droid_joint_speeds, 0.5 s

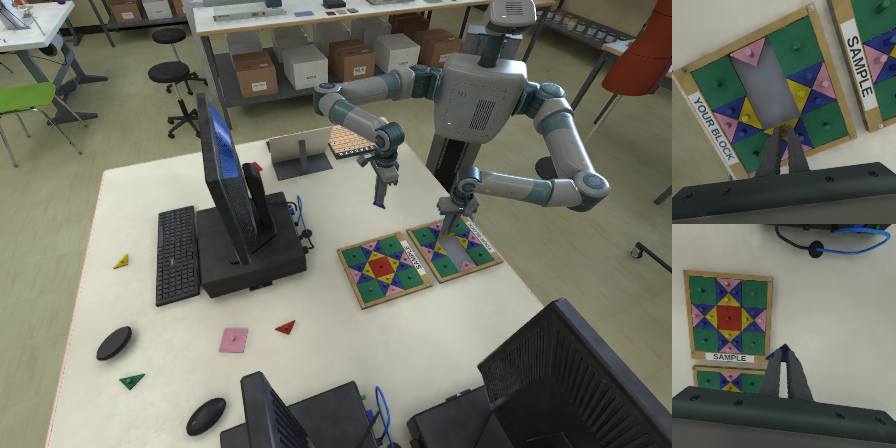R joints 96 44 -88 103 -85 95 -66, 603 -242 179, 0 -1 -100, -82 -58 0, 11. L joints 81 21 -90 106 81 -90 110, 540 25 41, 0 0 -100, 42 -91 0, 11. Torso joints 588. Base. Camera 1392 -120 959, -61 -22 -76, -34 94 0

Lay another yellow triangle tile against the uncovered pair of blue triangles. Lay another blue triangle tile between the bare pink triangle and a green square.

[0.00, 0.00, 0.00, 0.00, 0.00, 0.00, 0.00, 0.95, -0.02, -0.01, -0.04, -0.01, -0.01, 0.04, 0.02, 0.95, 0.000, 0.000, 0.000, 0.000]
